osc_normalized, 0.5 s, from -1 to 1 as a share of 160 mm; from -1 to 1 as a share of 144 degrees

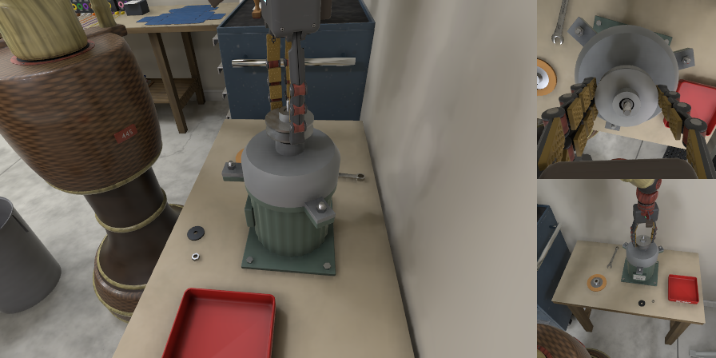R 689 10 978, 1 0 -100, 68 -73 0, 70. Camera 881 -316 1191, -45 60 -66, 83 55 -6

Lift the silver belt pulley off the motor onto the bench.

[0.004, -0.002, 0.046, 0.000, 0.000, 0.000, 0.03]
